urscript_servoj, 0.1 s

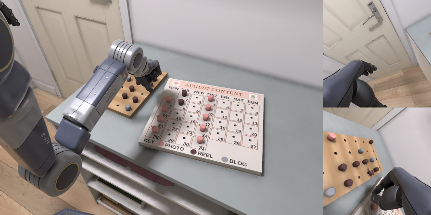R joints -10 9 25 98 3 -66 -36, 503 -294 842, 8 -27 -96, 97 23 1, 0, tips 15 39 124, 17 50 125, 6 44 68, -9 41 61, -21 40 55. L joints 4 31 -2 108 2 -103 -1, 514 207 1006, 0 0 -100, -100 0 0, 96, tips 15 12 123, 21 -106 124, 4 -106 125, -13 -107 122, -28 -104 102. Torso joints 619. Base. Camera -80 -486 1353, 69 18 -70, 23 -97 -3
servoj([-0.1703, 0.1591, 0.4441, 1.7147, 0.0489, -1.1572, -0.6269]) # right
rq_move(255) # right
set_thumb([0.015, 0.039, 0.124]) # right
set_index([0.017, 0.050, 0.125]) # right
set_middle([0.006, 0.044, 0.068]) # right
set_ring([-0.009, 0.041, 0.061]) # right
set_little([-0.021, 0.040, 0.055]) # right
servoj([0.0658, 0.5489, -0.0325, 1.8872, 0.0378, -1.7900, -0.0116]) # left
rq_move(0) # left
set_thumb([0.015, 0.012, 0.123]) # left
set_index([0.021, -0.106, 0.124]) # left
set_middle([0.004, -0.106, 0.125]) # left
set_ring([-0.013, -0.107, 0.122]) # left
set_little([-0.028, -0.104, 0.102]) # left
set_torso([0.619])
set_base([0.000, 0.000, 0.0000])

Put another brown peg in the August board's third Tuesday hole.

servoj([-0.1535, 0.1834, 0.4590, 1.6941, 0.0900, -1.1738, -0.6177]) # right
rq_move(249) # right
set_thumb([0.015, 0.031, 0.124]) # right
set_index([0.016, 0.062, 0.126]) # right
set_middle([0.006, 0.044, 0.072]) # right
set_ring([-0.009, 0.040, 0.064]) # right
set_little([-0.021, 0.040, 0.058]) # right
